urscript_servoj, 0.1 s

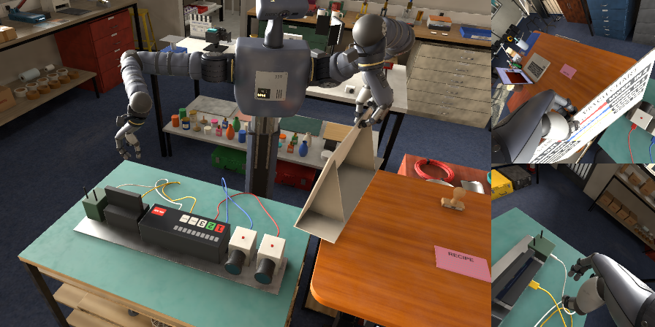R joints 94 98 -100 122 67 -97 133, 348 -507 229, 15 21 -97, -28 -93 -25, 36, tips 15 21 125, 24 72 125, 6 72 125, -10 40 66, -22 39 60. L joints 134 28 -112 70 -74 103 -95, 573 210 544, -19 -24 -95, -60 -74 30, 0, tips 16 -43 123, 23 -56 124, 3 -54 124, -10 -42 57, -22 -41 52. Torso joints 792. Base. Camera 1355 -85 979, -80 0 -60, -3 100 4
servoj([1.6486, 1.7143, -1.7472, 2.1302, 1.1642, -1.7004, 2.3161]) # right
rq_move(159) # right
set_thumb([0.015, 0.021, 0.125]) # right
set_index([0.024, 0.072, 0.125]) # right
set_middle([0.006, 0.072, 0.125]) # right
set_ring([-0.010, 0.040, 0.066]) # right
set_little([-0.022, 0.039, 0.060]) # right
servoj([2.3358, 0.4835, -1.9530, 1.2151, -1.2958, 1.7970, -1.6558]) # left
rq_move(255) # left
set_thumb([0.016, -0.043, 0.123]) # left
set_index([0.023, -0.056, 0.124]) # left
set_middle([0.003, -0.054, 0.124]) # left
set_ring([-0.010, -0.042, 0.057]) # left
set_little([-0.022, -0.041, 0.052]) # left
set_torso([0.792])
set_base([0.000, 0.000, 0.0000])

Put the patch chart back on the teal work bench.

servoj([1.6473, 1.7155, -1.7494, 2.1298, 1.1625, -1.6962, 2.3161]) # right
set_ring([-0.010, 0.041, 0.066]) # right
set_little([-0.021, 0.039, 0.060]) # right
servoj([2.3311, 0.4204, -1.9106, 1.2526, -1.2616, 1.7847, -1.6332]) # left
set_thumb([0.019, -0.071, 0.108]) # left
set_index([0.021, -0.044, 0.119]) # left
set_middle([0.005, -0.041, 0.118]) # left
set_ring([-0.010, -0.042, 0.056]) # left
set_little([-0.022, -0.042, 0.051]) # left
set_torso([0.793])
set_base([0.000, 0.000, 0.0004])
